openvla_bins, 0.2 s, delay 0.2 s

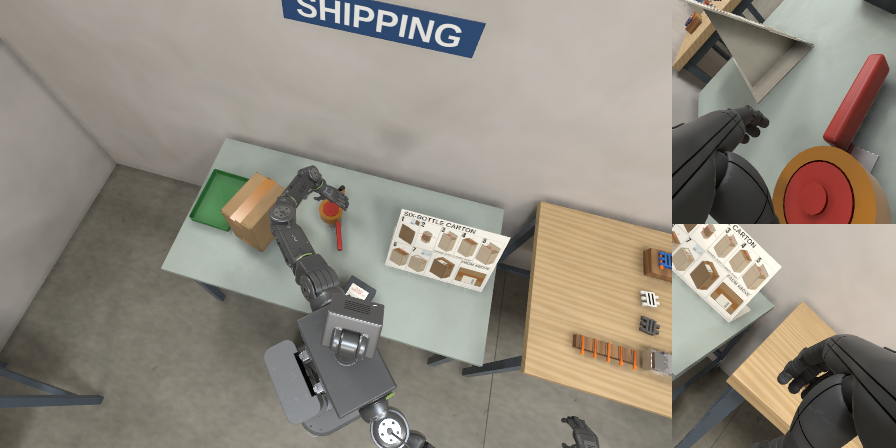R 673 614 1143, -2 26 97, 20 -95 25, 53, tips 12 7 105, 18 72 106, 3 72 105, -10 72 102, -23 74 92. L -24 -84 1711, 0 41 91, -94 -32 14, 81, tips 12 31 89, 18 -110 89, 3 -110 91, -10 -111 88, -26 -105 71. Base. Camera 2370, 0 -40 -91

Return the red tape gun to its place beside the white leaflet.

128 128 128 128 128 128 166 128 128 128 128 128 128 128 128 128 128 128 128 128 128 128 128 133 139 128 128 128 255 128 128 128 128 128 128 128 128 128 128 128 128 128 128 128 128 128 128
